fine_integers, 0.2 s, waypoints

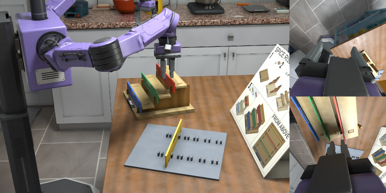R 469 -327 172, 1 1 -100, 98 -22 1, 21. L 584 192 241, 0 0 -100, 50 -87 0, 94. Base. Camera -86 -1545 689, 32 85 -41, 93 -36 -2
46884,-32717,17229,-24498,-19642,-178,2109,58420,19225,24140,30347,8124,22,9400,0,0,0

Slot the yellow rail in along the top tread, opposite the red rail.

45020,-38187,15213,-25514,-18348,-45,2109,58424,19271,24126,30346,8126,31,9400,0,1,2
